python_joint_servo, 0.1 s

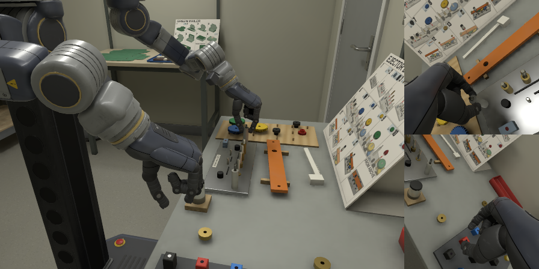R joints 96 92 -96 109 103 -49 -23, 407 -351 139, 0 0 -100, 87 50 0, 12, tips 15 28 124, 15 67 126, 6 43 74, -10 41 66, -21 39 59. L joints 46 53 -89 112 24 -85 59, 469 117 63, 0 0 -100, -100 0 0, 3, tips 15 -34 124, 16 -59 126, 7 -45 63, -10 -43 56, -22 -42 51. Torso joints 567. Base. Camera 545 -718 426, -22 88 -42, 97 24 -2
right.servo_j([1.680, 1.604, -1.675, 1.908, 1.801, -0.849, -0.394])
right.gripper.move(0.012)
right.move_thumb(0.015, 0.028, 0.124)
right.move_index(0.015, 0.067, 0.126)
right.move_middle(0.006, 0.043, 0.074)
right.move_ring(-0.010, 0.041, 0.066)
right.move_little(-0.021, 0.039, 0.059)
left.servo_j([0.798, 0.929, -1.555, 1.962, 0.410, -1.488, 1.032])
left.gripper.move(0.003)
left.move_thumb(0.015, -0.034, 0.124)
left.move_index(0.016, -0.059, 0.126)
left.move_middle(0.007, -0.045, 0.063)
left.move_ring(-0.010, -0.043, 0.056)
left.move_little(-0.022, -0.042, 0.051)
torso.move(0.567)
base.move(0.000, 0.000, 0.000)

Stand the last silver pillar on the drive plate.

right.gripper.move(0.013)
right.move_index(0.015, 0.067, 0.125)
right.move_ring(-0.010, 0.041, 0.065)
left.servo_j([0.806, 0.913, -1.577, 1.950, 0.388, -1.468, 1.035])
left.gripper.move(0.000)
left.move_thumb(0.015, -0.037, 0.123)
left.move_index(0.016, -0.056, 0.125)
left.move_ring(-0.010, -0.044, 0.055)
left.move_little(-0.021, -0.041, 0.051)
